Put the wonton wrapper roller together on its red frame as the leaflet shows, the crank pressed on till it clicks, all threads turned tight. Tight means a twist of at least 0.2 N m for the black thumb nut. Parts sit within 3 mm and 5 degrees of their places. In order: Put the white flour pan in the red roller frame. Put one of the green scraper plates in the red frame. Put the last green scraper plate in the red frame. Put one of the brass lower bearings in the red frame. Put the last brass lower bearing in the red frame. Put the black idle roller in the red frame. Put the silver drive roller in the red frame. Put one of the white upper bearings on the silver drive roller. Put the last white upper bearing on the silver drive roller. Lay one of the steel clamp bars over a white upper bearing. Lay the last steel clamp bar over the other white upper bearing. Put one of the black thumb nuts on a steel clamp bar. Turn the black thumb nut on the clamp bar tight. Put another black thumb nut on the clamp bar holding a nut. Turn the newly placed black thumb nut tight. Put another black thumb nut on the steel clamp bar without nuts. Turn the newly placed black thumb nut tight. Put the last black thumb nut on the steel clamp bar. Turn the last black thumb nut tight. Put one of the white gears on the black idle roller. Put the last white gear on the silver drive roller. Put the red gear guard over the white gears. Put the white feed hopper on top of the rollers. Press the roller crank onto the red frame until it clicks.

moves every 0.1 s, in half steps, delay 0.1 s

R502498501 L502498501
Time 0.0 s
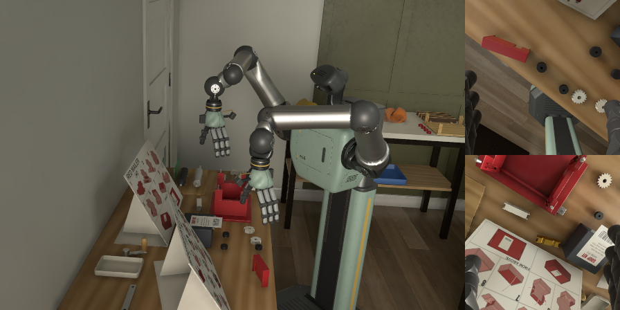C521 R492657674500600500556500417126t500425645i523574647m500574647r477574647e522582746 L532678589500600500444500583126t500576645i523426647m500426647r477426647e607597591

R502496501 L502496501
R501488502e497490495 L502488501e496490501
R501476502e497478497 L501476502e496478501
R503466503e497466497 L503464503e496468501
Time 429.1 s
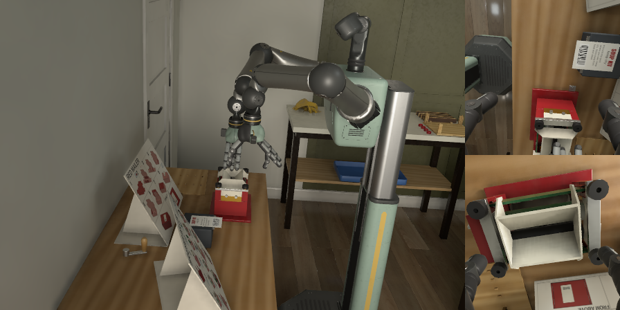C521 R514671693500600500481500402107t500436645i523603629m500560647r477603629e540576758 L525654628500600500400500503106t500569645i523398629m500446646r477396628e574568575

R503410503500528500500t500508500m500490500e525438495
R501420502500524500500t500507500m500490500e521452498
R501438502500518500500t500506500m500489500e521458494
R501460502500512500500t500507500m500489500e517468493
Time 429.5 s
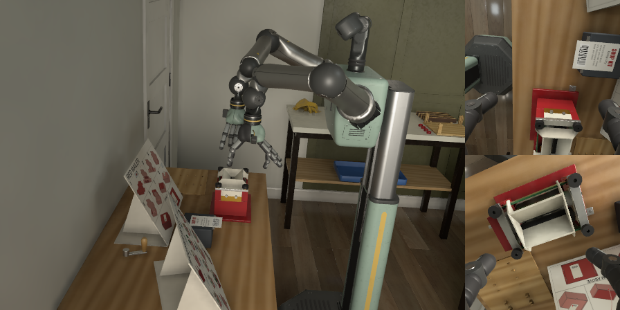C521 R514656693500600500466500406089t500443645i523603629m500550646r477603629e546563758 L525654628500600500400500503106t500569645i523398629m500446646r477396628e574568575

R502484501t500508500m500488500e508486494
Rt500508500m500488500
Rt500509500m500488500
R503498503t500509500m500488500
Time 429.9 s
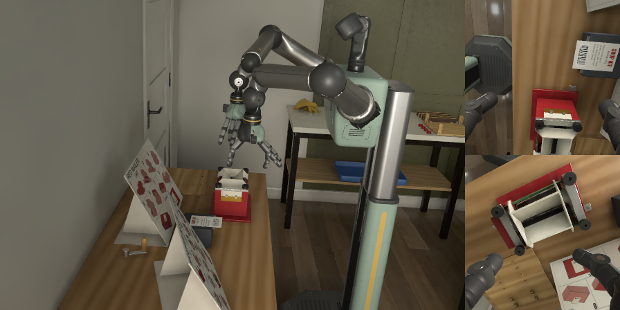C521 R514654693500600500464500407064t500452645i523603629m500534647r477603629e547561758 L525654628500600500400500503106t500569645i523398629m500446646r477396628e574568575

Rt500509500m500489500 B501501500
R503498503t500509500m500495500 B504506500
Rt500509500m500496500 B509514500
Rt500510500 B515521500
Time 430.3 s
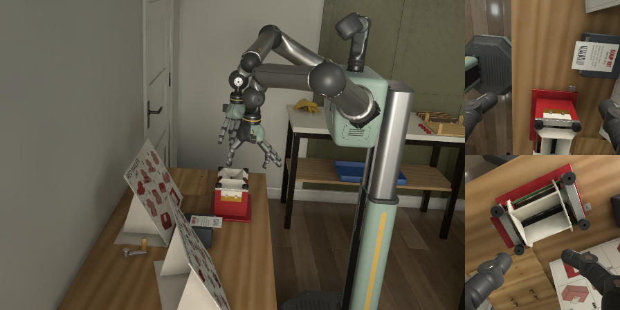C521 R513654691499600500464500407048t500461645i523603629m500527647r477603629e545561755 L524654626500600500400500503106t500569645i523397629m500446646r477396628e572568572

Rt500511500 B520528501
Rt500502499m500497499 B524534501
Rt500506498i500497503m500490497r500497503 B528540501
Rt500503500i500500501m500500501r500500501 B530543501
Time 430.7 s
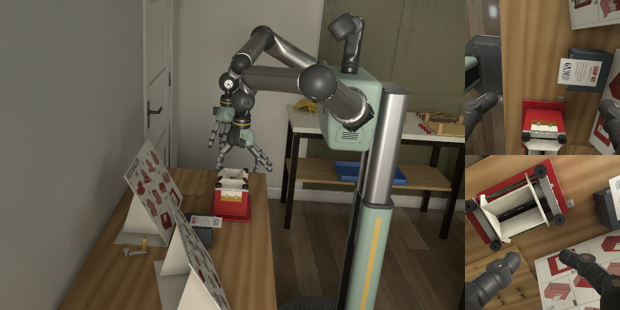C521 R501654676500600500464500407037t500468645i523602629m500522646r477603629e534561740 L513654611500600500400500503106t500569645i523398629m500446646r477396628e561568558

Rt500505500m500503501 B533548502
Rt500500501i500501499m500503501 B536552502
Rt500503500m500502500r500501499 B537553501
Rt500502500 B539555501
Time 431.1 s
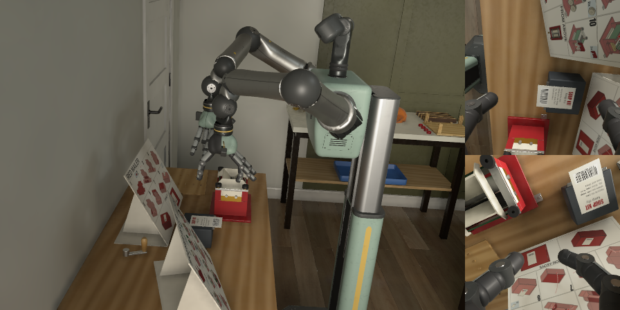C521 R485654653500600500464500407035t500471645i523601630m500524646r477601630e518561718 L497654588500600500400500502106t500569645i523398629m500446646r477396628e546568536

B540557502
B540557502
B538555501
B537554501
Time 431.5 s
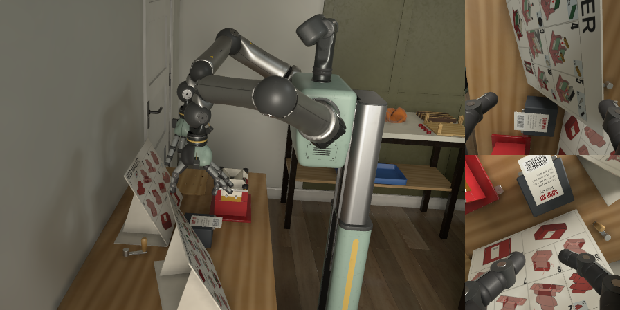C521 R467654628500600501465500406034t500473645i523601630m500525646r477601630e499561693 L479655563500600500400500502106t500569645i523398629m500446646r477396628e528568511

B536551502
B533547502
B530543501
B527538501
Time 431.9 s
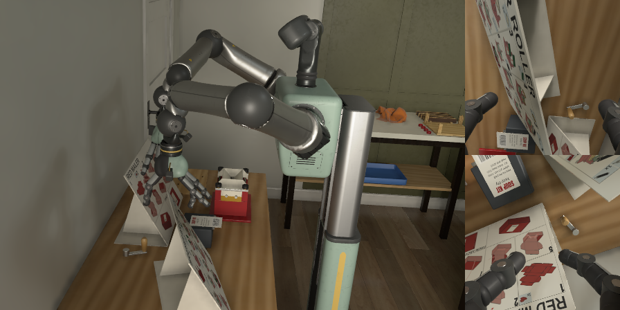C521 R450654604500600500465500406034t500473645i523601630m500525646r477601630e484561672 L462655539500600500400500501106t500569645i523398629m500446646r477396628e514568490

B523533501
B518526501
B514521500
B510514500
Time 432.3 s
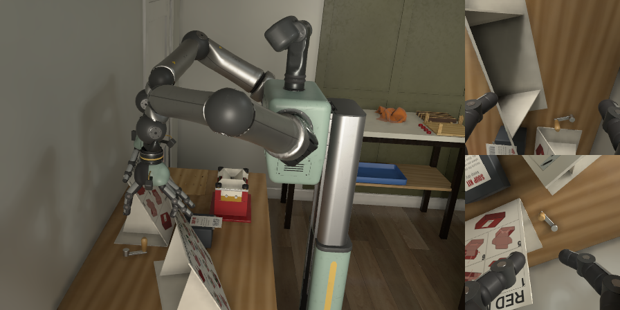C521 R443654594500600500466500406034t500473645i523601630m500525646r477601630e475561660 L455654529500600500400500501106t500569645i523398629m500446646r477396628e505568478

hold
hold
hold
hold
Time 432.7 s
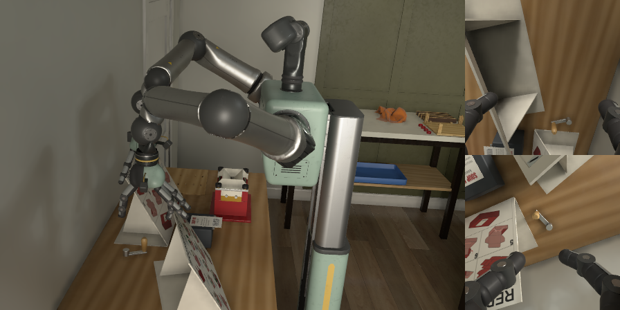C521 R442654593500600500465500406034t500473645i523601630m500525646r477601630e474561659 L455654529500600500400500501106t500569645i523397629m500446646r477396628e504568476

Ri500502498
hold
hold
hold
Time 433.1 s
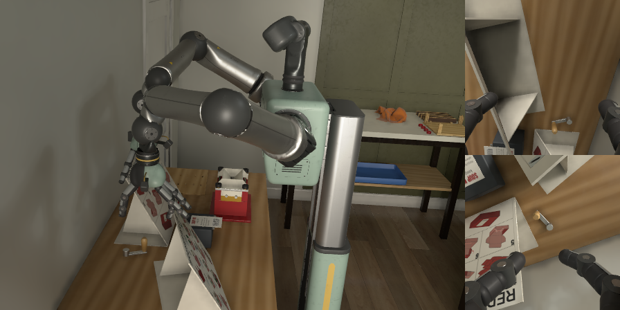C521 R441654593500600500465500406034t500473645i523601631m500525646r477601630e474561658 L454655528500600500400500501106t500569645i523398629m500446646r477396628e504568476

hold
R494526505
R483556501
R475580499 L500500500
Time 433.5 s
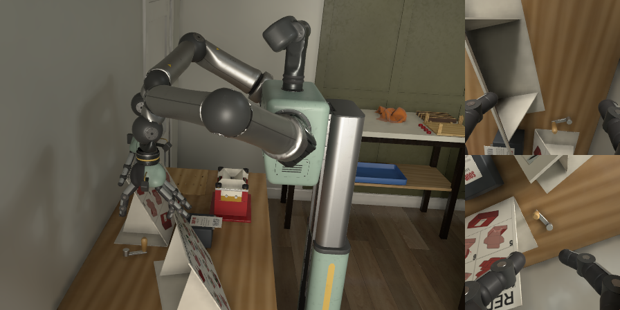C521 R440660593500600500465500406034t500473645i523601631m500525646r477601630e472565657 L455654528500600500400500501106t500569645i523397629m500446646r477396628e504568476

R471590498
R471594500e478558475
R471592500e482558476
R473590500e483566474
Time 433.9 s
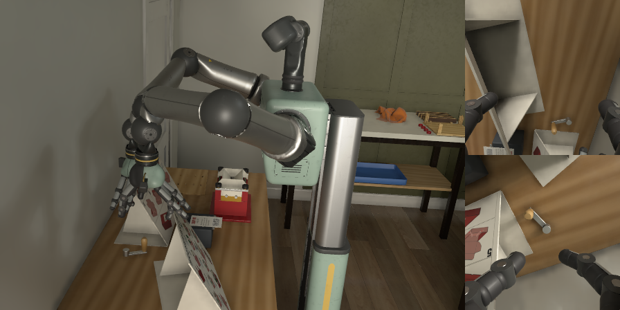C521 R432683592500600500465501406034t500473645i523601631m500525646r477601630e467578652 L454654528500600500400500501106t500569645i523398629m500446646r477396628e504568476

R473594500e486568471
R471594500499502502500e490570465
R471594500e493572467
R477592499e496582472
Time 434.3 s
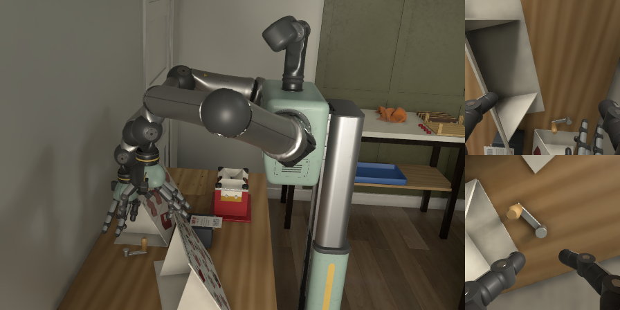C521 R426702592500600501465501406034t500473645i523601631m500525646r477601630e464593645 L454654528500600500400500501106t500569645i523398629m500446646r477396628e504568476

R487588502e496584480
R498568512
R506544523
R505522518
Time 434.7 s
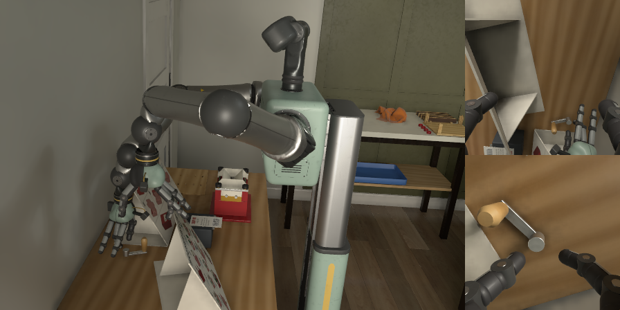C521 R424718594500600500465500406034t500473645i523601631m500525646r477601630e464606645 L454654528500600500400500501106t500569645i523398629m500446646r477396628e504568476

hold
R504498501
hold
hold
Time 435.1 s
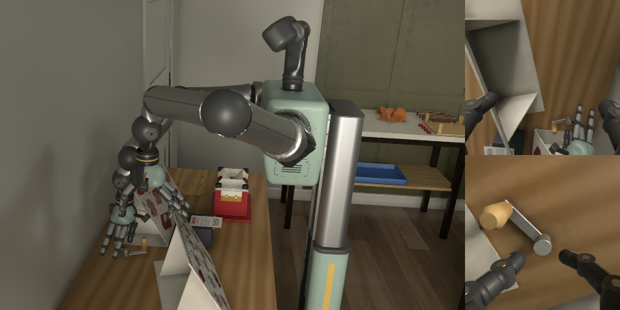C521 R424719594500600500465500406034t500473645i523601631m500525646r477601630e464606645 L454654528500600500400500501106t500569645i523398629m500446646r477396628e504568476

hold
R501496502498500499500
R502496501
hold
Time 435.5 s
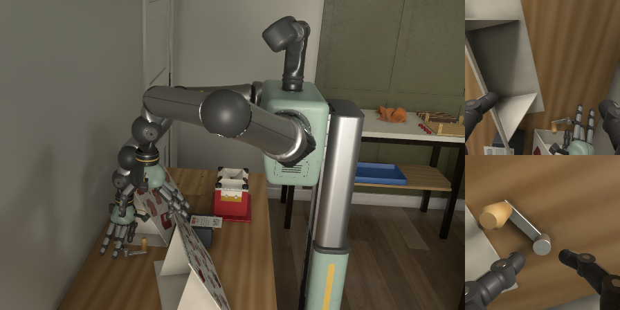C521 R424718594500600500465500406034t500473645i523601631m500525646r477601630e464606645 L454654528500600500400500501106t500569645i523398629m500446646r477396628e504568476

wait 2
R503502503
R503506503
R503508503
R504508501
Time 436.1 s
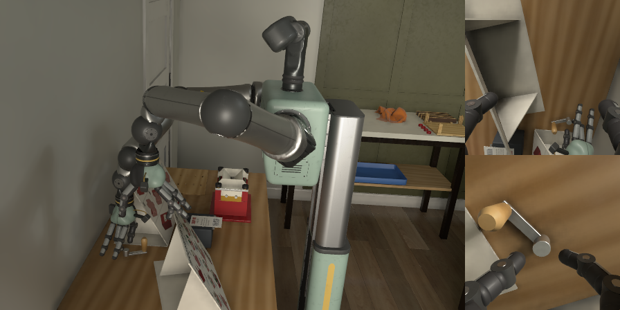C521 R424720594500600500465500406034t500473645i523601631m500525646r477601630e464607645 L454654528500600500400500501106t500569645i523398629m500446646r477396628e504568476

R504508501500502500500
R504510501e502520494
R504510501e501524496
R503510503e501522496
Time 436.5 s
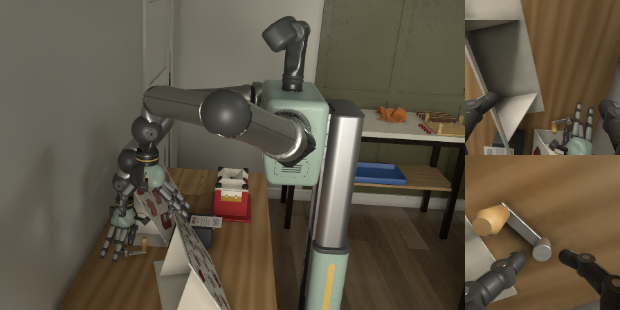C521 R425722594500600500464500407034t500473645i523601631m500525646r477601630e464610645 L454654528500600500400500501106t500569645i523397629m500446646r477396628e504568476

R501508502
R503510503
R504510501
R504506501
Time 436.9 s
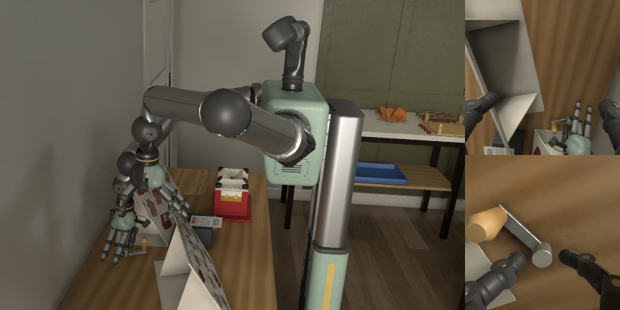C521 R425724594500600500464500407034t500473645i523601631m500525646r477601630e464613645 L454654528500600500400500501106t500569645i523398629m500446646r477396628e504568476

R501502502
hold
hold
hold
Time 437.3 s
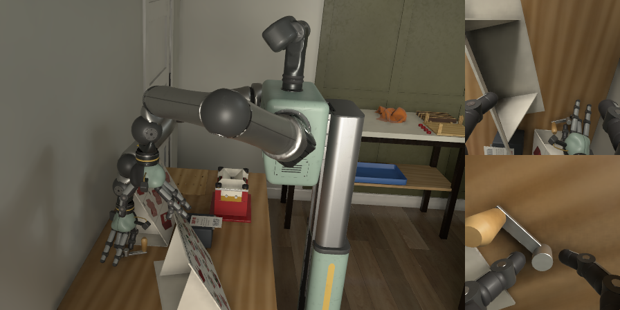C521 R425725594500600500464500407033t500473645i523601631m500524646r477601630e464613645 L454654528500600500400500501106t500569645i523398629m500446646r477396628e504568476

Rt500503500i500502498m500497500
Rt500506500m500494500
Rt500510500m500491500
Ri500502498
Rt500509497i500501499m500487495r500500499
Rt500521491i500499501m500469484r500498502
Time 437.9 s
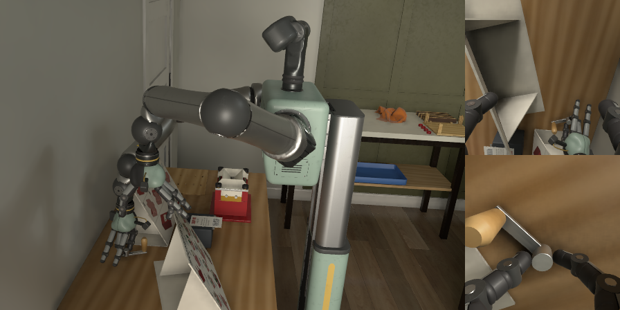C521 R425725594500600500464500407018t500481645i523600632m500517646r477601631e464613645 L454654528500600500400500501106t500569645i523398629m500446646r477396628e504568476

Rt500532482i500496503m500455468r500495504
Rt500534479i500494505m500452464r500494505
Rt500534479i500493505r500493505
Rt500532481i500493505m500454467r500493505
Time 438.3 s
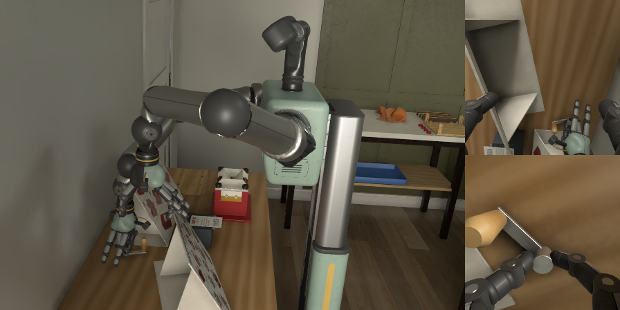C521 R425725594500600500464500407012t500484643i523596635m500513645r477595635e464613645 L454654528500600500400500501106t500569645i523398629m500446646r477396628e504568476

Rt500527486i500493505m500462476r500494504
Rt500524488i500493504m500466480r500494504
Ri500495503r500495503
R502484501i500498501
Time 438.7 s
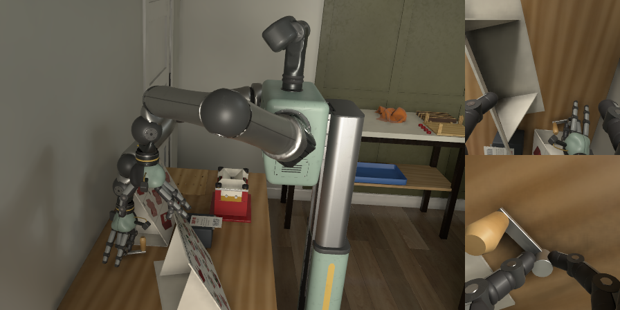C521 R425725594500600500464500407011t500484643i523587641m500513645r477588641e464613645 L454654528500600500400500501106t500569645i523398629m500446646r477396628e504568476

R501458496i500497501r500498501
R501428496r500498501
R502406499t500526487i500497502m500464478r500498501
R503394503t500529484i500496502m500460473r500498501e500430513
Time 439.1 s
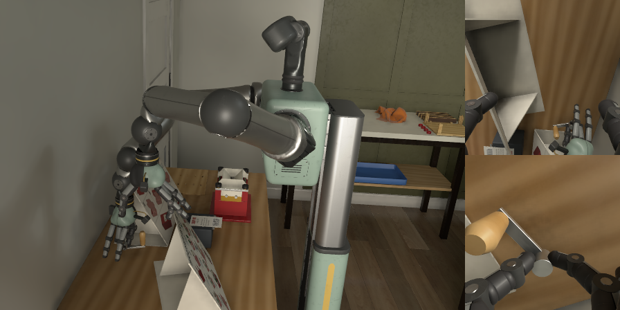C521 R424714593500600500464500407011t500484643i523583643m500513645r477584642e463604648 L454654528500600500400500501106t500569645i523398629m500446646r477396628e504568476

R504392501t500532481m500456468r500498501e502428507 Le498500501
R503392503t500533479i500499500m500455465r500498501
R500390500i500499500r500498501
R503398503i500498501m500455466
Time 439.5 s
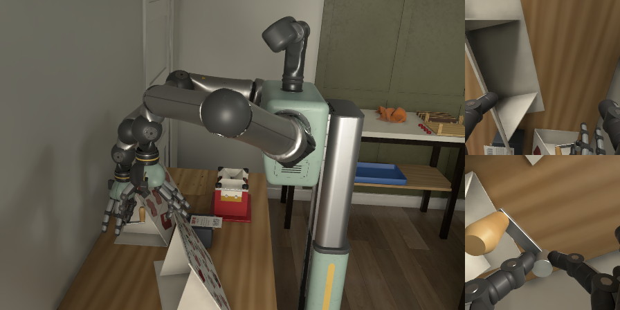C521 R425688593500600500464500407011t500484643i523580644m500513645r477582644e464589651 L454654528500600500400500501106t500569645i523398629m500446646r477396628e504568476

R501390502e515434498
R505394504e522424496
R508396507498502499500e524428509
R517410520490510499500e516450551
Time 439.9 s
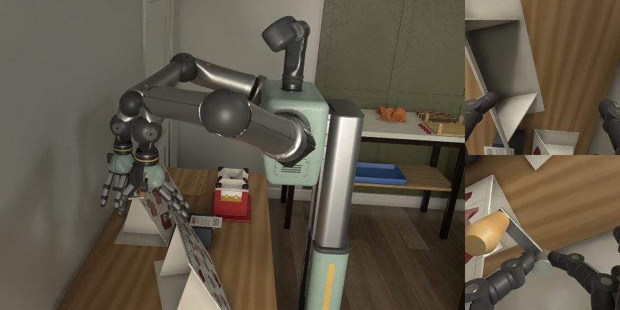C521 R425668593500600499464499407011t500484643i523578645m500513645r477581644e469573653 L454654528500600500400500501106t500569645i523398629m500446646r477396628e504568476

R531438543477520499500e508478611
R542462561467526498500
R550482569463528497500
R556494571464528495500
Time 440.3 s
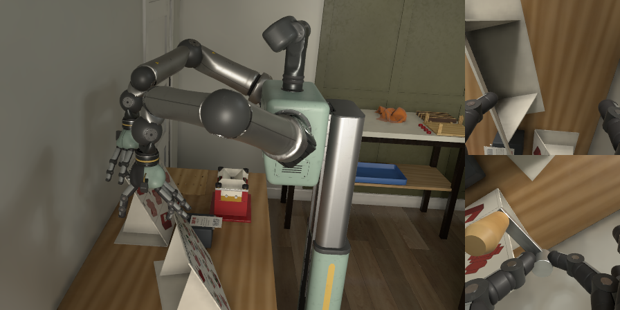C521 R432655602498598481450483415011t500484643i523578645m500513645r477581644e472572685 L454654528500600500400500501106t500569645i523398629m500446646r477396628e504568476

R558500565466526494500
R558500565465526491500
R555500567466524490500
R556500569464524487500
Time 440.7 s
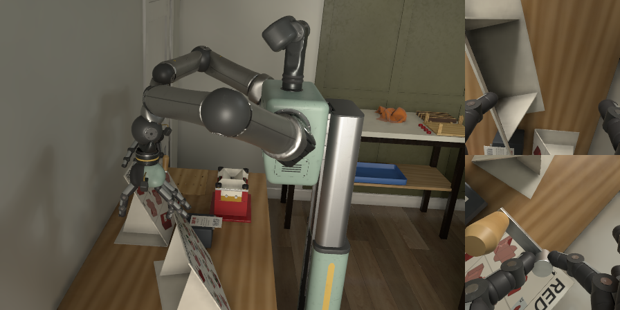C521 R443655616496590457433465434011t500484643i523578645m500513645r477581644e486585717 L454654528500600500400500501106t500569645i523398629m500446646r477396628e504568476

R556500569464524487500
R554502571464522487500
R554502569463520485500
R553500566463520483500
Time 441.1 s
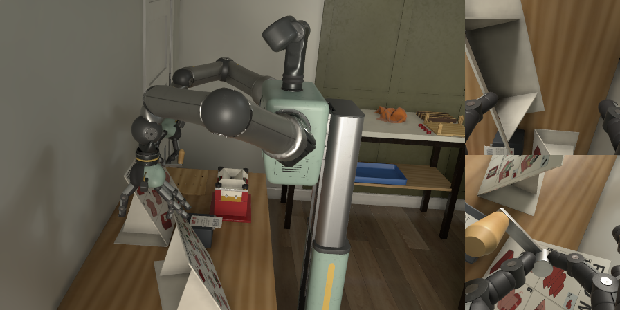C521 R455655631494575435420457458011t500484643i523578645m500513645r477581644e512598739 L454654528500600500400500501106t500569645i523398629m500446646r477396628e504568476

R552500564466518481500
R552502564466516481500
R552502564465516479500
R552502564465514479500
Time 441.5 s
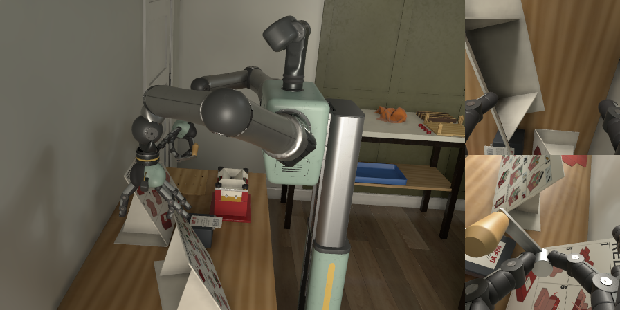C521 R467655645493556418410461481011t500484643i523578645m500513645r477581644e540605747 L454654528500600500400500501106t500569645i523398629m500446646r477396628e504568476

R553502566463514476500
R549502567463512476500
R540502568463508476500e558504495
R510504557463506476500e515510498
